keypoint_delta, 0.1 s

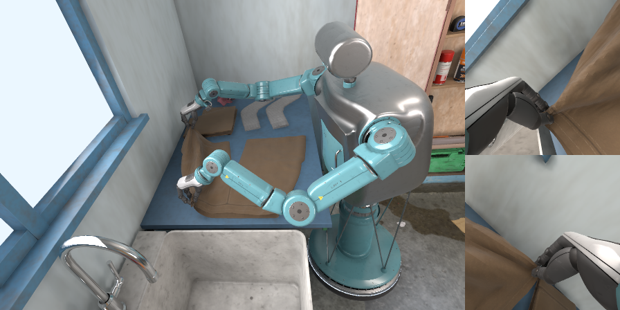R -323 658 1124, -20 98 1, -98 -20 7, 0, tips 17 35 125, 21 48 125, 4 47 125. L -274 700 684, -17 99 2, 98 17 -12, 1, tips 16 -32 125, 21 -48 125, 3 -48 126. Base. Camera 1634, -11 61 79, 99 17 0

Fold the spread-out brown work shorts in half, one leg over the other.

R521486499492498499492497498t504540479i496474485m501487492 L511496499488498500497498499t505455477i496527485m503514492 B500500500
